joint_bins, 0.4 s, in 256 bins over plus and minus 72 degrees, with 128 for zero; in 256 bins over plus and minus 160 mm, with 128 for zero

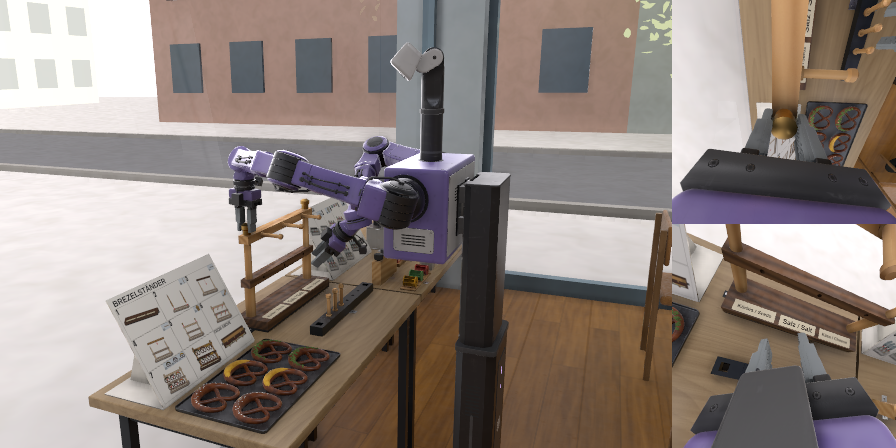R joints 103 26 56 131 8 96 -120, 440 -66 213, 70 -2 -71, 36 -85 38, 40. L joints 107 10 69 56 82 102 -88, 618 65 330, 1 0 -100, -99 14 -1, 33. Torso joints 826. Base. Camera -391 1602 792, 40 -88 -24, -91 -41 -1

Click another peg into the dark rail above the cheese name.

120 149 132 114 191 108 84 108 128 128 128 128 128 128 128 0 128 128 128 128
